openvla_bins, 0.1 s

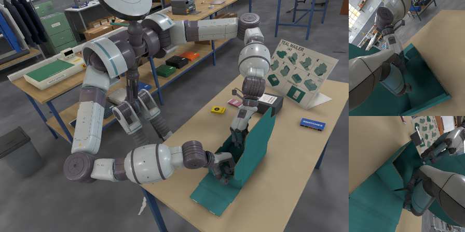R 244 269 964, 49 83 24, 66 -54 52, 0, tips 23 43 133, 28 72 135, 9 55 81. L 313 115 1035, 27 82 50, 65 -54 54, 20, tips 21 -31 153, 23 -86 155, 9 -55 91. Base. Camera 1673, -17 -78 -60

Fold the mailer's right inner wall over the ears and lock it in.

125 121 122 128 127 129 7 128 127 128 128 129 128 128 128 130 128 141 136 128 129 128 64 128 131 128 128 125 128 128 128 128 128 128 128
